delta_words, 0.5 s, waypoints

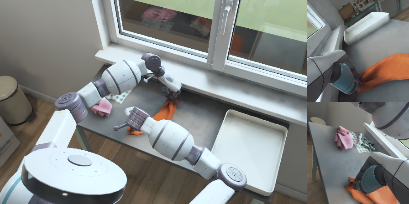R -158 1283 818, 1 100 -1, -22 1 98, 0, tips 22 48 154, 25 67 156, 9 55 78. L 44 1283 993, 1 100 -1, -94 1 34, 0, tips 19 -45 154, 25 -64 155, 9 -56 78. Base. Camera 1315, -3 80 60, 100 4 0

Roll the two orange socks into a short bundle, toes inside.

R right 1 up 4 away 1 open 33t500474499i496528499m500498512 L right 1 up 4 open 37t502527500i497469500m500502510 B500500500
